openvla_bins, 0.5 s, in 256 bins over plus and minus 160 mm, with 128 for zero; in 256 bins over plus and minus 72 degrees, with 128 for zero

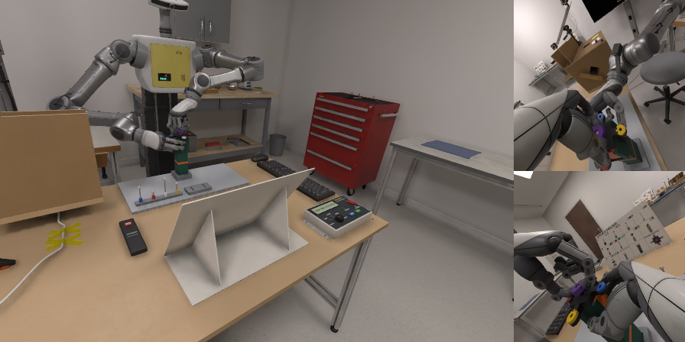R -339 -123 1099, 73 11 68, 60 39 -70, 39, tips 14 22 134, 26 77 136, 7 78 135, -11 47 60. L -333 -167 1085, -8 90 42, 59 -30 75, 11, tips 17 -32 122, 18 -70 123, 7 -47 74, -11 -43 66. Base. Camera 557, 10 -90 -42

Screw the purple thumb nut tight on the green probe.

128 128 128 128 128 128 59 128 128 128 127 128 128 129 127 128 128 128 128 128 128 127 120 203 163 0 128 128 128 128 128 128 128 127 125 128 126 124 128 128 128
